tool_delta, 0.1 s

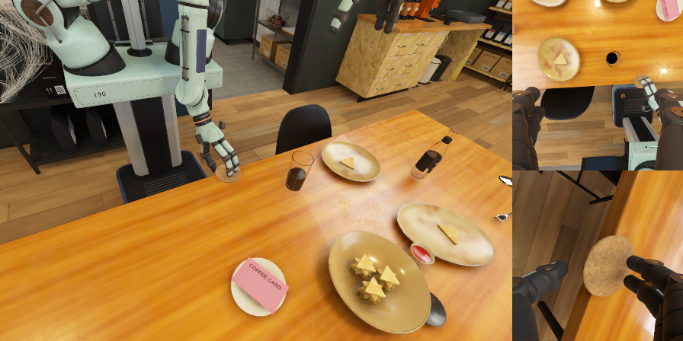R -45 624 636, 41 85 -32, 67 -52 -53, 80, tips 0 -53 177, 15 50 178, -15 50 178. L 274 114 656, 0 100 0, -85 0 -53, 152, tips 0 92 177, 15 -91 178, -15 -91 178. Camera 1383, 9 69 71, 99 -13 0

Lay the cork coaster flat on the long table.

R500497502482504494486t500509500i500494500m500492500 L500500500
